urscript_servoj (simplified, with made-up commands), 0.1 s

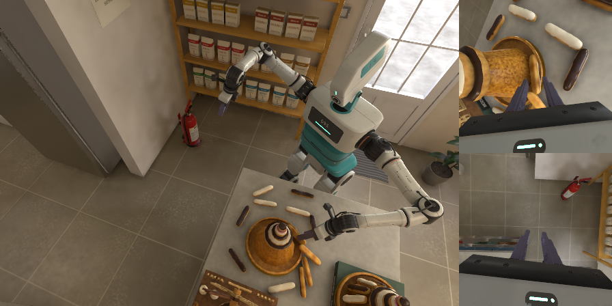R joints 140 43 -122 81 -72 101 88, 503 -364 314, 13 -22 -97, -87 -50 0, 32. L joints 102 75 -108 106 -81 57 -69, 501 318 71, 33 -32 -89, -93 6 -37, 39. Torso joints 376. Base. Camera 989 447 1276, -31 -48 -82, -83 55 -1
right: servoj([2.4478, 0.7554, -2.1322, 1.4110, -1.2578, 1.7611, 1.5316])
right: rq_move(192)
left: servoj([1.7826, 1.3032, -1.8799, 1.8496, -1.4201, 0.9937, -1.2045])
left: rq_move(177)
set_torso([0.376])
set_base([0.000, 0.000, 0.0000])

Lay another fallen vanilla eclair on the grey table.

left: servoj([1.7515, 1.2896, -1.8859, 1.8260, -1.4176, 0.9573, -1.2205])
